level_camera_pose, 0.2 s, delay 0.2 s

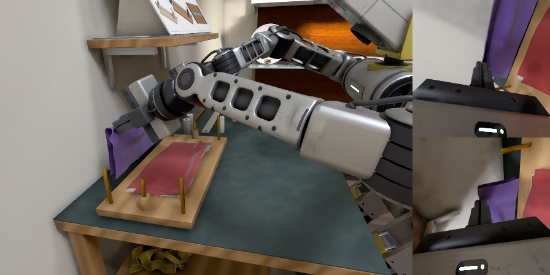R -134 178 689, -87 45 20, 44 89 -10, 2. L -181 176 492, -80 44 40, 44 89 -11, 2. Base. Camera 342, -1 39 92, 100 3 0
R467545422413545520544589490002 L455544373420544540544589489002 B500500500

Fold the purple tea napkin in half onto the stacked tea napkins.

R467548422414547520546588489000 L455548373420546539546588489000
